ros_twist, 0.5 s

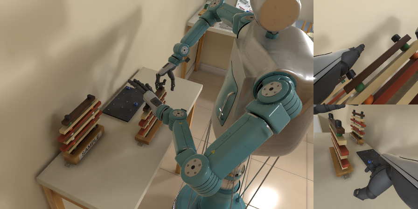R 370 -242 83, -17 47 -87, 94 34 -1, 39, tips 15 10 124, 15 84 125, 7 43 74. L 464 -14 166, 57 -47 -68, -56 39 -73, 30, tips 55 -104 75, 27 -143 97, 4 -153 102. Camera 353 841 892, 4 -76 -65, -99 -10 6

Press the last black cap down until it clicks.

right_twist: {linear: {x: 0.000, y: 0.000, z: 0.000}, angular: {x: 0.00, y: 0.00, z: 0.00}}
right_gripper: {position: 0.039}
right_thumb: {thumb_x: 0.000, thumb_y: 0.000, thumb_z: 0.000}
right_index: {index_x: 0.000, index_y: 0.000, index_z: 0.000}
right_middle: {middle_x: 0.000, middle_y: 0.000, middle_z: 0.000}
left_twist: {linear: {x: 0.001, y: 0.001, z: -0.031}, angular: {x: 0.00, y: 0.00, z: 0.00}}
left_gripper: {position: 0.030}
left_thumb: {thumb_x: 0.000, thumb_y: 0.000, thumb_z: 0.000}
left_index: {index_x: 0.000, index_y: 0.000, index_z: 0.000}
left_middle: {middle_x: 0.000, middle_y: 0.000, middle_z: 0.000}
